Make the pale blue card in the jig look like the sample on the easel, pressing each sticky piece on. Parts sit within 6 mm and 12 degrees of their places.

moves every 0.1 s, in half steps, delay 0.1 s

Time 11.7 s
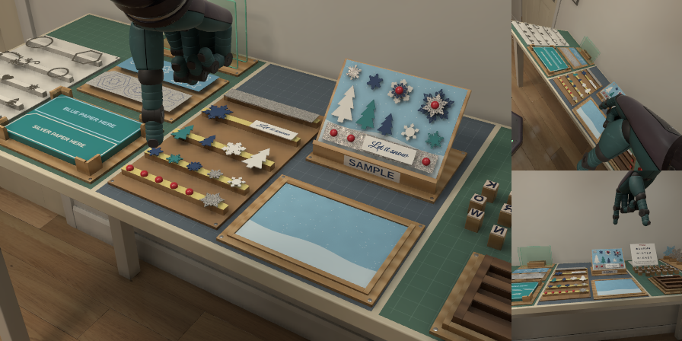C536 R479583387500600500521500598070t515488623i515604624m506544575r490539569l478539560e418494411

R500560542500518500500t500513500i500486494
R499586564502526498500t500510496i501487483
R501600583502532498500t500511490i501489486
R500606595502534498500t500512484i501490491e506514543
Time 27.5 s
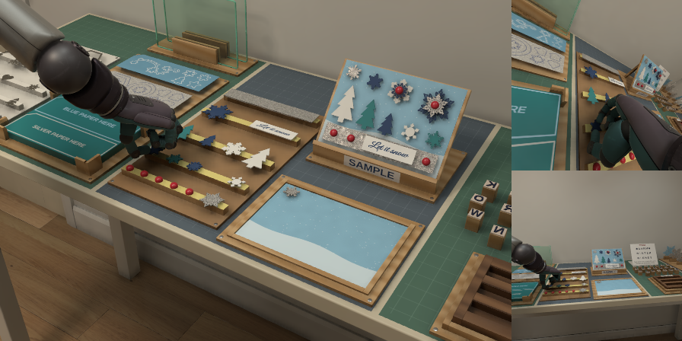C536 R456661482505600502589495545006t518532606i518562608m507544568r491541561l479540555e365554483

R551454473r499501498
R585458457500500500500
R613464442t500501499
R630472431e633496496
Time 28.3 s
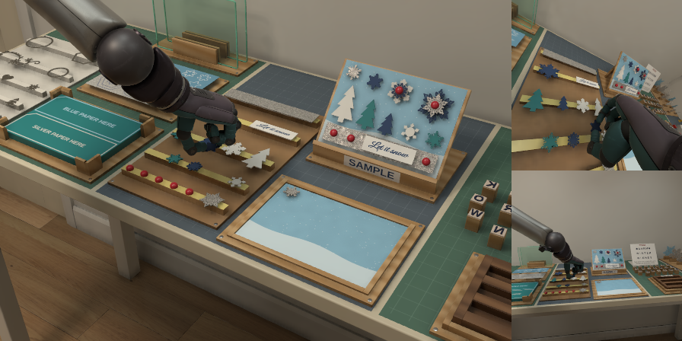C536 R484652468504600502589495545006t518531606i518561608m507543567r490541559l479540554e391551482

R643512425
R641520424
R635528426t500502499m500501499l500500499
R617534436r500501499
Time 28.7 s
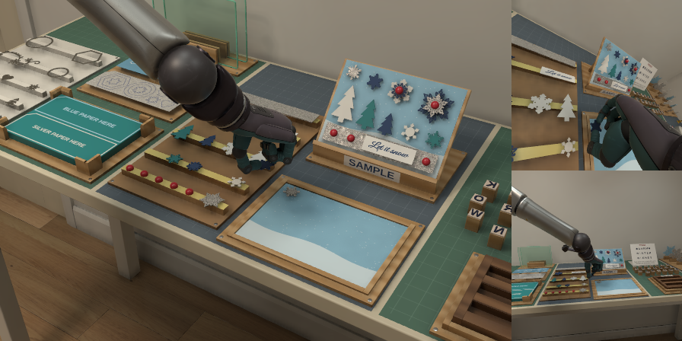C536 R508655456504600502589495545006t518531606i518561608m507544567r490541559l479540554e418556473

R596538448
R562528464
R534516480
hold
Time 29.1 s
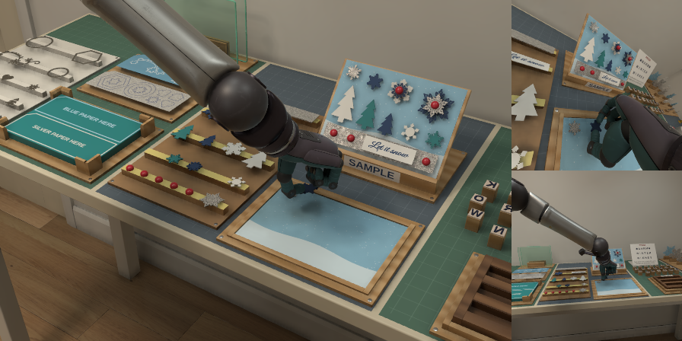C536 R520660450504600502589495545006t518532606i518561608m507544566r490542559l478540553e428561467

hold
Rt500501499
Rm500500501r500500501l500500501
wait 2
R496498500
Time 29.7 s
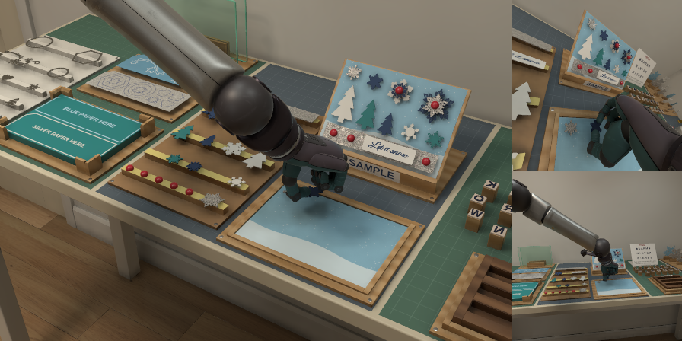C536 R521660449505600502589495545006t518532606i518561608m507544567r490542560l478540554e430562466

hold
hold
R496496500
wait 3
R498514500500498500500
R498528500500496500500
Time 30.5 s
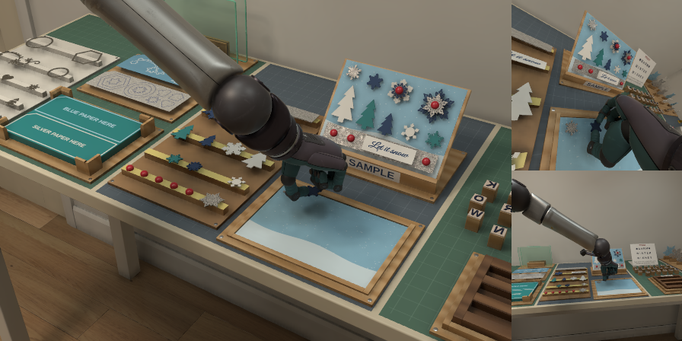C536 R520660449505600502589495545006t518532606i518561608m507544567r490542560l478540554e429562466

R498536498
R498532498
R498520498
Ri500498499
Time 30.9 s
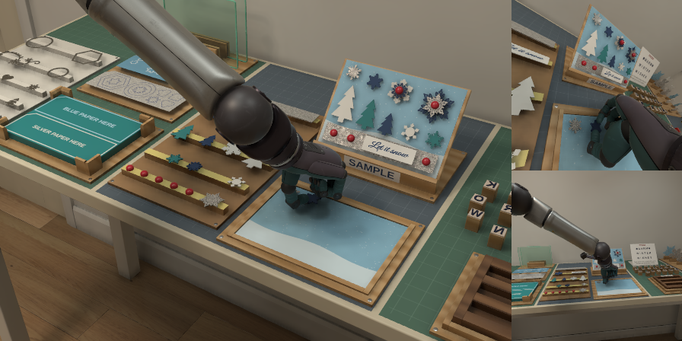C536 R520664449505600502588495546006t518532606i518561608m507544567r490542560l478540554e430565466

Rt500500499i500499500
Rt500499500i500501500
Rt500496500i500503500
Rt500494502i500505500
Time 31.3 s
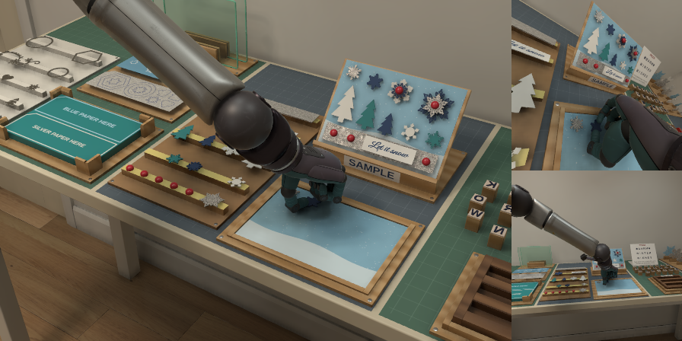C536 R520665449505600502588495546007t518531606i518562607m507544567r490542560l478540554e431566466

Rt499494502i499506500m500499503r500499503l500500502
Rt499497501m500499505r500499504l500500503
Rt500497500m500500505r500499504
R498498498m500500504r500499503
